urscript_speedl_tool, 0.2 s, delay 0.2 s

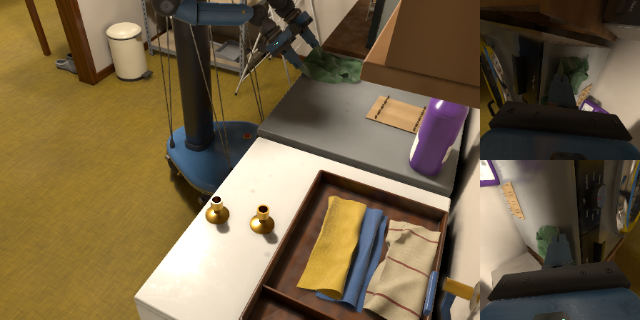R 213 713 1312, 67 66 -34, -59 75 30, 2. L 295 714 1473, 67 66 -35, 59 -75 -30, 2. Base. Camera 1610, 0 67 74, 100 0 0

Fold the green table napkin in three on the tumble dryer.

speedl(in_tool([0.030, -0.100, -0.043, -0.02, 0.00, -0.01]), a=5) # right
rq_move(247) # right
speedl(in_tool([-0.004, 0.103, -0.042, 0.05, 0.01, 0.02]), a=5) # left
rq_move(247) # left
set_base([0.000, 0.000, 0.00])
